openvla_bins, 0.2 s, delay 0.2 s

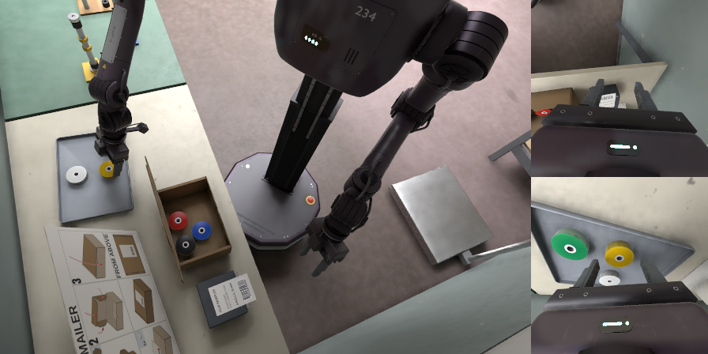R -489 -44 1042, -41 56 72, 60 76 -26, 75. L 120 227 883, -35 73 59, 43 68 -60, 56. Base. Camera 1819, 15 -42 -90

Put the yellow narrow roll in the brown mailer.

126 130 132 128 128 128 175 128 128 128 128 128 128 129 128 128 128
